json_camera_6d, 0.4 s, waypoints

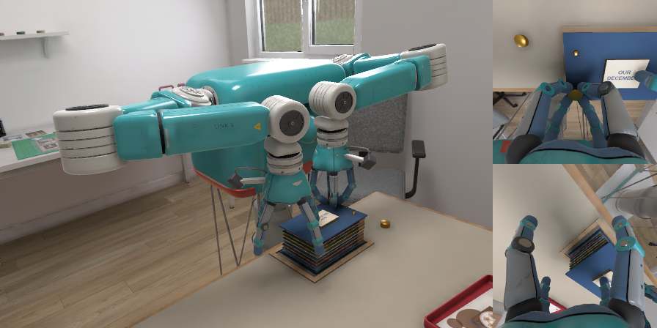R 77 125 664, 9 93 36, 77 -29 56, 126, tips 0 -73 123, 72 0 123, 0 73 123, -72 0 123. L 183 76 777, 8 93 35, -12 36 -93, 15, tips 0 15 122, 13 0 122, 0 -14 122, -15 0 122. Base. Camera 1308, -8 -93 -36
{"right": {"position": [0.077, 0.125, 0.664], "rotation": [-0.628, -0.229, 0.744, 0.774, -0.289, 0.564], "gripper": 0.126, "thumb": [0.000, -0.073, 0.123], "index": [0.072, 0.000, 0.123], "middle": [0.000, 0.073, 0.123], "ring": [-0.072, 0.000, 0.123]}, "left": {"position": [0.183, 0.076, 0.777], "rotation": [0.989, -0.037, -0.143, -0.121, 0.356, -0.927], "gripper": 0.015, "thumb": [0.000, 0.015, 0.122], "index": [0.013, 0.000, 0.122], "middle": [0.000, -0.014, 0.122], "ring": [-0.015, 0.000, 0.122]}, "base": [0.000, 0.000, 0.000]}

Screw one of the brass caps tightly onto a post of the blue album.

{"right": {"position": [0.077, 0.127, 0.665], "rotation": [-0.627, -0.231, 0.744, 0.776, -0.277, 0.567], "gripper": 0.117, "thumb": [0.000, -0.073, 0.123], "index": [0.073, 0.000, 0.123], "middle": [0.000, 0.069, 0.125], "ring": [-0.072, 0.000, 0.123]}, "left": {"position": [0.183, 0.075, 0.777], "rotation": [0.543, 0.250, -0.802, -0.835, 0.258, -0.485], "gripper": 0.000, "thumb": [0.000, 0.005, 0.117], "index": [-0.002, 0.000, 0.113], "middle": [0.000, 0.003, 0.112], "ring": [0.002, 0.000, 0.113]}, "base": [0.000, 0.000, -0.001]}
